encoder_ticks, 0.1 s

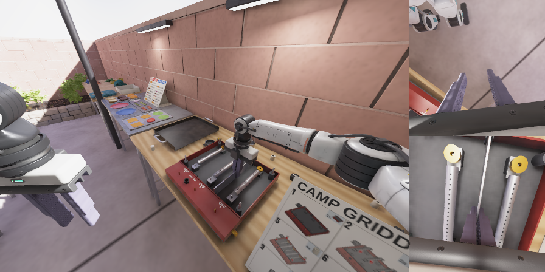R joints 87 20 -96 58 -89 83 88, 596 -164 900, 0 0 -100, -77 -64 0, 3. L joints 114 68 -92 128 -71 100 -118, 330 270 1065, 0 0 -100, 0 100 0, 47. Torso joints 387. Base. Camera 160 -3 1379, 85 -3 -52, -3 -100 0
3041,2277,957,2706,1038,2990,3052,3,3342,2819,999,3507,1243,3184,705,47,387,0,0,2048

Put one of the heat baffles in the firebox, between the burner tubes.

3036,2276,955,2705,1035,2984,3051,0,3342,2819,999,3508,1243,3184,705,47,388,0,0,2048
